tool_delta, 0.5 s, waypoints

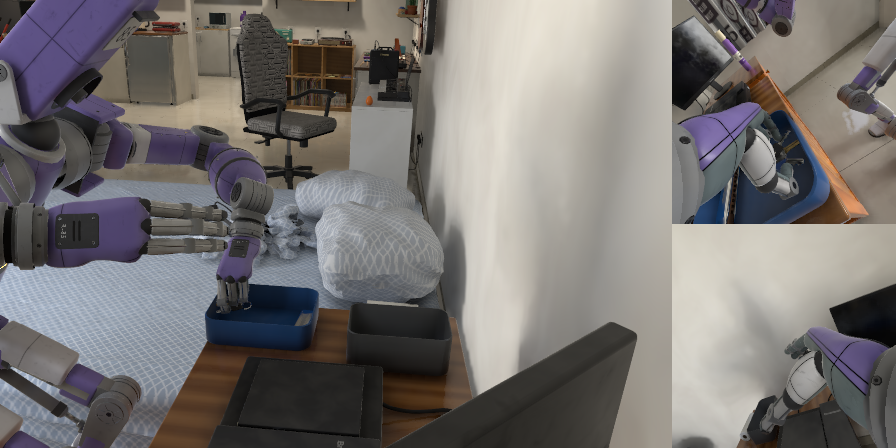R -175 240 598, 49 37 79, 87 -29 -41, 96, tips 15 -12 123, 21 106 124, 4 106 125, -13 107 122. L -186 553 960, 0 100 -2, 13 2 99, 25, tips 16 -19 107, 16 -74 108, 6 -44 68, -10 -41 60. Camera 590, 1 36 93, 100 -3 0

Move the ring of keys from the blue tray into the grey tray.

R500500500 L478495428500500461486t500496499i501505499m500500501r500500500
